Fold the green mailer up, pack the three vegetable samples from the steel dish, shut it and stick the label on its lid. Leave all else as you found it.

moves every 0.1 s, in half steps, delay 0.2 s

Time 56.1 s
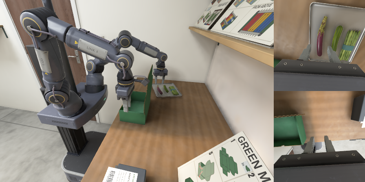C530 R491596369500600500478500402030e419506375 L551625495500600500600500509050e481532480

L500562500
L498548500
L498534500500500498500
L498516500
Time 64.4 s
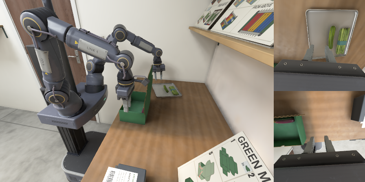C530 R491596369500600500478500402030e419506375 L552617498511599499599489500033e473522483

L550532501500494510500
L518508500500498502500
hold
hold
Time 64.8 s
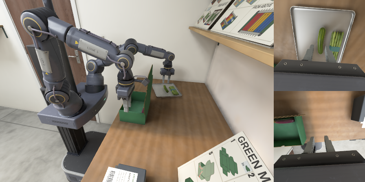C530 R492596369500600500478500402030e419506375 L566625499499600500600501506033e491545484

hold
hold
L498498498
hold
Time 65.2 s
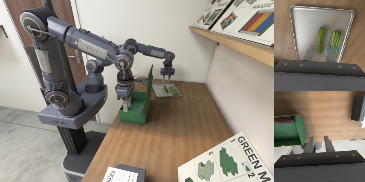C530 R491596369500600500478500402030e419506375 L566624499500600500600500506033e491545484

hold
hold
L498516500500500500516
L500534500
L500544502
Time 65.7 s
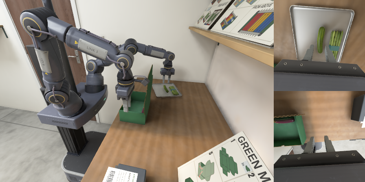C530 R491596369500600500478500402030e419506375 L566624499500600500600500506033e491545484

L500544502
L498544500
L496542500
L498534500
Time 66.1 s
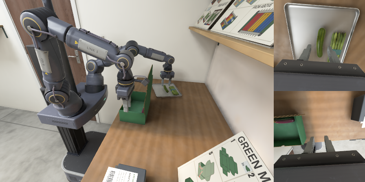C530 R491596369500600500478500402030e419506375 L567633499500600500600500506049e493549484

L498528500
L498514500
hold
L498498500
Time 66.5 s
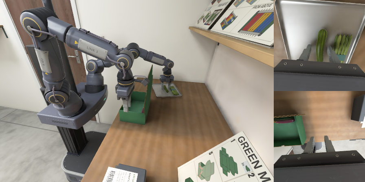C530 R491596369500600500478500402030e419506375 L566641499500600500600500506049e495553484

hold
L498498500500500500476
hold
hold
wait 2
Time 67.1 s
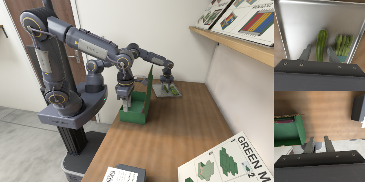C530 R491596369500600500478500402030e419506375 L566641499500600500600500506049e495553484

hold
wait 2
L498498500500500500495
hold
hold
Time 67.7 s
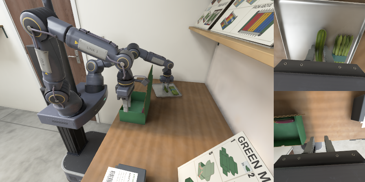C530 R491596369500600500478500402030e419506375 L566641499500600500600500506026e495553484

hold
hold
hold
hold
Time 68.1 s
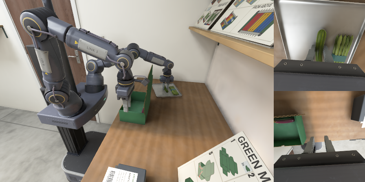C530 R491596369500600500478500402030e419506375 L566641499500600500600500506024e495553484

hold
L498454500
L496410500
L486390500500500498500
L470406500500500498500
L440430499500506496500
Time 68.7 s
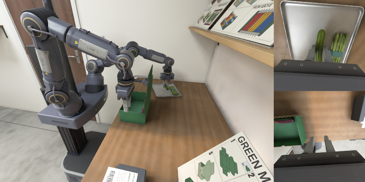C530 R491596369500600500478500402030e419506375 L566632499500600500600500506023e493548484

L410452495500514492500
L382466495500516490500
L366474492500518490500
L366484482500518490500
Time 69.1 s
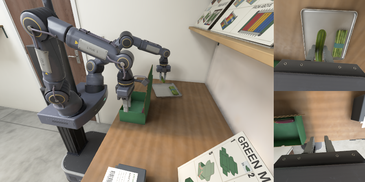C530 R491596369500600500478500402030e419506375 L555617498503600500600497501023e481530483

L370492468498518490500
L387504441498518492500
L403512413500516492500
L425514393500512494500e446482461
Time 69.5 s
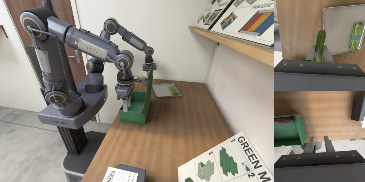C530 R491596369500600500478500402030e419506375 L528613494512599498599488489023e457511487

L440512381500508496500e459492445
L456510369500504498500
L468506364
L474504364
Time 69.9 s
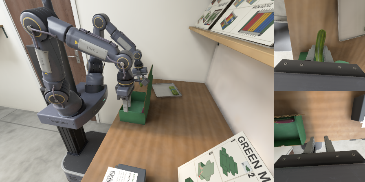C530 R491596369500600500478500402030e419506375 L511616473517599496596483479023e443506481

L476502366
L476504370
L478512378
L489536410
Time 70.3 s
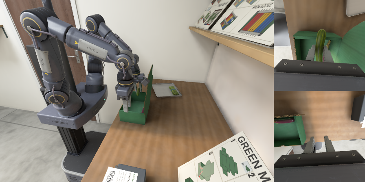C530 R491596369500600500478500402030e419506375 L506617444517598497596483479023e439509464

L501564452
L512584482
L516592496
L512570502
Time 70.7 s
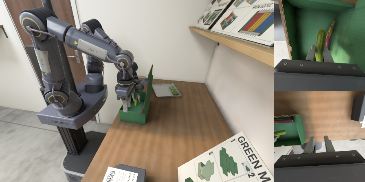C530 R491596369500600500478500402030e419506375 L504625425517599497596483479023e439516450

L506544502
L502516502
hold
hold
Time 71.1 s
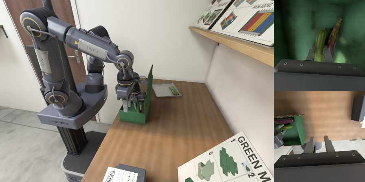C530 R491596369500600500478500402030e419506375 L506640424517599497596483479023e448523444

hold
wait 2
L498500504
hold
hold
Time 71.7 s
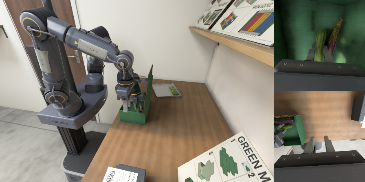C530 R491596369500600500478500402030e419506375 L506641424517599496596483479023e448524444

L500498502
hold
L500498502500500500512
L498498502
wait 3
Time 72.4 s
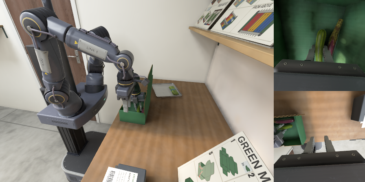C530 R491596369500600500478500402030e419506375 L506641424517599496596483479023e449524444

hold
hold
hold
hold
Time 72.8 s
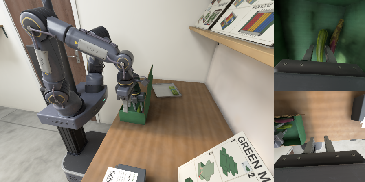C530 R491596369500600500478500402030e419506375 L506641424517599496596483479035e449524444

hold
L498492502
L492454502
L484410506
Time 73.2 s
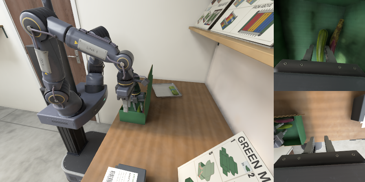C530 R491596369500600500478500402030e419506375 L506641424517599496596483479035e449524444

L480392516
L486400534
L501438572
L513470612
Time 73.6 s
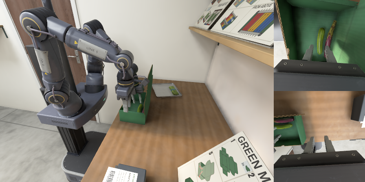C530 R491596369500600500478500402030e419506375 L504623426517598496596482479035e440516451

L520490636
L522494642
L524494644
L526494642
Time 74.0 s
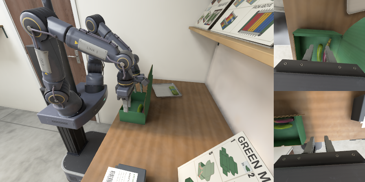C530 R491596369500600500478500402030e419506375 L507617450517599496596483479035e439508466

L538490636500498500500
L552486625500492500500
L571484609500488500500
L589484591500486502500
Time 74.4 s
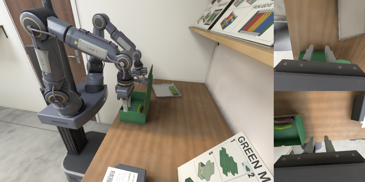C530 R491596369500600500478500402030e419506375 L514616479517598496596483480035e444506483

L609492561500486502500
L624506526498486502500
L634514502498486500500
L638518494498488500500
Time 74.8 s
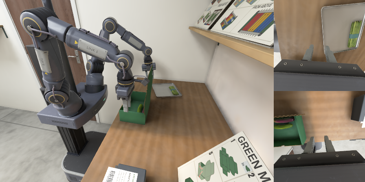C530 R491596369500600500478500402030e419506375 L534614495515599497598484490035e458511487

L634518488498488500500
L624518488498490500500
L612520489500490498500
L598530491500492498500
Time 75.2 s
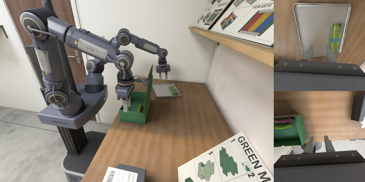C530 R491596369500600500478500402030e419506375 L562617495514599497599486499035e480529484

L580536491498492498500
L550524493
L518508496
hold
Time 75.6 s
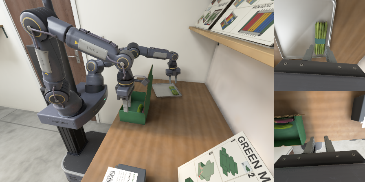C530 R491596369500600500478500402030e419506375 L582624494514599497599486505035e495552486

hold
hold
hold
L496498498
hold
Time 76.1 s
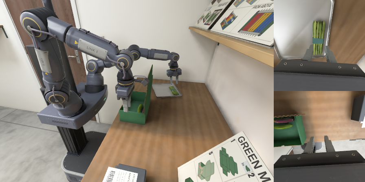C530 R491596369500600500478500402030e419506375 L583624493515599497599485505035e497556487

hold
hold
L498514500500498500529
L498532498500496498500
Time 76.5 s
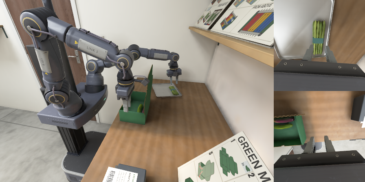C530 R491596369500600500478500402030e419506375 L583624493515599497599485505035e496555487

L496540500498494498500
L496540500
L498540500
L498540498
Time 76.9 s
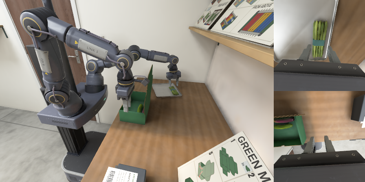C530 R491596369500600500478500402030e419506375 L583631493516599497598485508057e497556486

L498534500
L498526502
L496516500
hold
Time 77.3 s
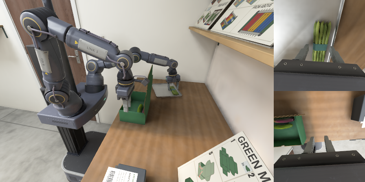C530 R491596369500600500478500402030e419506375 L583639493516599497598485508064e498560486

hold
L498498500
L498498500500498500482
hold
hold
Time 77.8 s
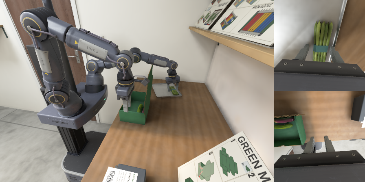C530 R491596369500600500478500402030e419506375 L582640493516599497598485508064e498561486

hold
hold
hold
L498498502500500500497
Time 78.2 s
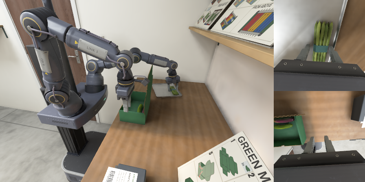C530 R491596369500600500478500402030e419506375 L583640493516599497598485509052e498561486

hold
hold
hold
hold
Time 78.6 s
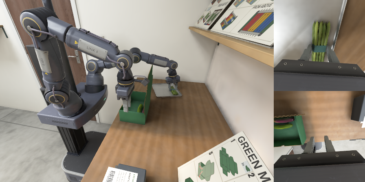C530 R491596369500600500478500402030e419506375 L583640493516599497598485509046e498561486

L498500500500500500496
hold
hold
hold
L498456500
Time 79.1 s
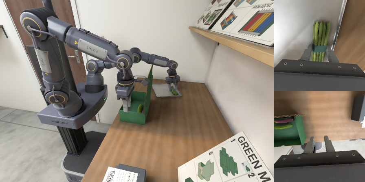C530 R491596369500600500478500402030e419506375 L583640493516599497598484509044e498561486

L494412500
L482392500
L462410502500502500500e470430488
L456440503502504502500
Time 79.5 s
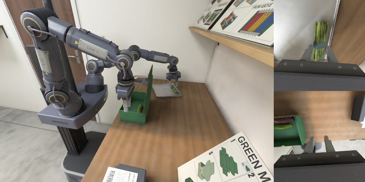C530 R491596369500600500478500402030e419506375 L582629493516599497598484509041e497556486

L470474502
hold
hold
hold
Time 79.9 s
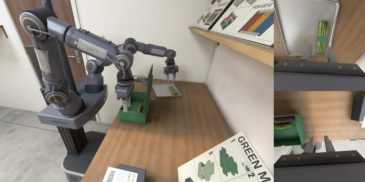C530 R491596369500600500478500402030e419506375 L576619493515599497599485507041e491544484

L512524500500500502525
L524550498500500504500
L530566498502502506500
L526562498502502506500
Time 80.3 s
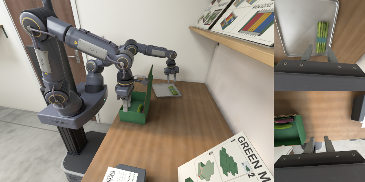C530 R491596369500600500478500402030e419506375 L578622493514599497599486507043e492546484

L514564500500500506500
L504560500500500506500
L498546500
L496532500
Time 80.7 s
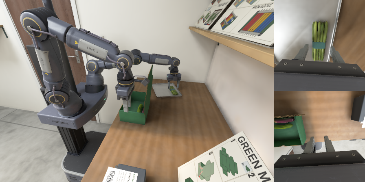C530 R491596369500600500478500402030e419506375 L582636493509600498599491507066e499564487

L496516500
hold
hold
L498504500500500500477
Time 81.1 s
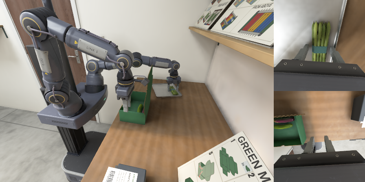C530 R491596369500600500478500402030e419506375 L582641493508600499600492506066e500570488

hold
hold
hold
hold
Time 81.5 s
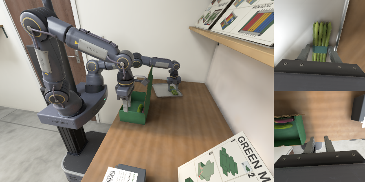C530 R491596369500600500478500402030e419506375 L582641493507600499600493506050e501571488

hold
hold
L500502500500500498497
L500502500500500498497
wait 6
L500456500498500494500
L498412500498500490500
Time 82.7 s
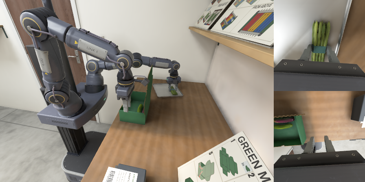C530 R491596369500600500478500402030e419506375 L582642493507600499600493506046e501571488

L488388498498500488500
L468402500498500492497
L436422505500504496497
L402452509502510502500
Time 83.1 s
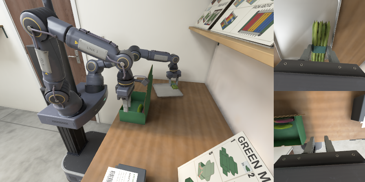C530 R491596369500600500478500402030e419506375 L581625493514599497599487506046e497557486

L372470510502512506500e420388483
L356480512504514508500
L352484512504514510500
L352486510504514510500
